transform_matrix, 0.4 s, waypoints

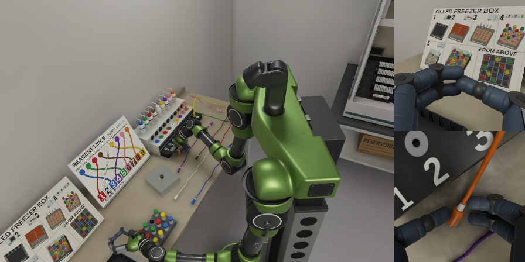R 431 -553 806, 19 -13 -97, -86 -51 -10, 18, tips 0 -18 129, 12 17 131, -12 17 131. L 689 91 953, 100 -9 -2, -9 -99 -7, 0, tips 0 5 128, 12 -4 131, -12 -4 131. Base. Camera 234 731 2121, 4 -75 -67, -100 1 -7
right matrix: 0.478 -0.857 0.193 0.431 -0.853 -0.505 -0.128 -0.553 0.207 -0.103 -0.973 0.806; gripper: 0.018; thumb: 0.000 -0.018 0.129; index: 0.012 0.017 0.131; middle: -0.012 0.017 0.131
left matrix: 0.012 -0.090 0.996 0.689 -0.076 -0.993 -0.089 0.091 0.997 -0.074 -0.018 0.953; gripper: 0.000; thumb: 0.000 0.005 0.128; index: 0.012 -0.004 0.131; middle: -0.012 -0.004 0.131
base: 0.000 0.000 0.000

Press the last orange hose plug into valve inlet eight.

right matrix: 0.479 -0.857 0.193 0.431 -0.853 -0.505 -0.128 -0.553 0.207 -0.103 -0.973 0.806; gripper: 0.011; thumb: 0.000 -0.018 0.130; index: 0.012 0.010 0.131; middle: -0.012 0.009 0.131
left matrix: 0.011 -0.090 0.996 0.689 -0.075 -0.993 -0.089 0.091 0.997 -0.074 -0.018 0.953; thumb: 0.000 0.006 0.128; index: 0.012 -0.003 0.130; middle: -0.012 -0.003 0.130
